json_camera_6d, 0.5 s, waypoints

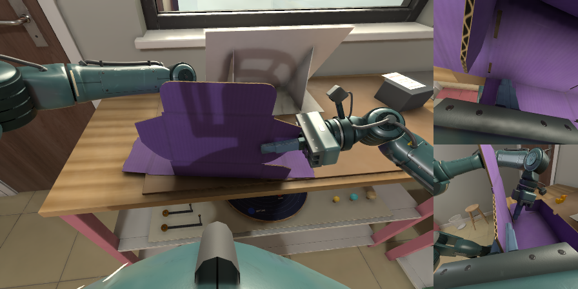R 104 3 407, -97 17 19, 1 -72 70, 2. L -68 47 503, 8 95 30, 100 -8 -2, 0. Base. Head 0 46. Camera 432, 0 -70 -72
{"right": {"position": [0.104, 0.003, 0.407], "rotation": [-0.257, -0.675, -0.692, 0.008, -0.717, 0.697], "gripper": 0.002}, "left": {"position": [-0.068, 0.047, 0.503], "rotation": [-0.006, -0.297, 0.955, 0.997, -0.079, -0.018], "gripper": 0.000}, "base": [0.000, 0.000, 0.000], "head": [0.002, 0.798]}

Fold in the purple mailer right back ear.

{"right": {"position": [0.104, 0.009, 0.414], "rotation": [-0.266, -0.675, -0.689, 0.004, -0.715, 0.699], "gripper": 0.000}, "left": {"position": [-0.067, 0.024, 0.492], "rotation": [-0.004, -0.294, 0.956, 0.996, -0.082, -0.021], "gripper": 0.000}, "base": [0.000, 0.000, 0.000], "head": [0.005, 0.796]}
